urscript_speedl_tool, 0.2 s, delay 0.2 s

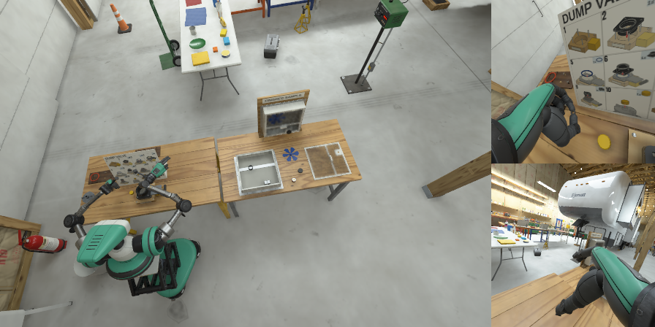R -695 1415 726, 7 73 68, 68 -53 50, 96, tips 15 -12 123, 23 106 124, 7 106 125, -10 40 66, -21 39 60. L -1152 1625 644, 10 99 13, 76 1 -65, 0, tips 17 -35 106, 19 -55 108, 6 -45 62, -10 -42 56, -22 -42 51. Base. Camera 1757, -6 89 45, 100 7 0

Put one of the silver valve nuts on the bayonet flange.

speedl(in_tool([0.000, 0.000, 0.000, 0.00, 0.00, 0.00]), a=5) # right
rq_move(0) # right
set_thumb([0.000, 0.000, 0.000]) # right
set_index([0.000, 0.000, 0.000]) # right
set_middle([0.000, 0.000, 0.000]) # right
set_ring([0.000, 0.000, 0.000]) # right
set_little([0.000, 0.000, 0.000]) # right
speedl(in_tool([0.036, 0.258, 0.070, 0.02, -0.02, -0.15]), a=5) # left
rq_move(255) # left
set_thumb([0.000, 0.000, 0.000]) # left
set_index([0.000, 0.000, 0.000]) # left
set_middle([0.000, 0.000, 0.000]) # left
set_ring([0.000, 0.000, 0.000]) # left
set_little([0.000, 0.000, 0.000]) # left
set_base([0.000, 0.000, 0.00])
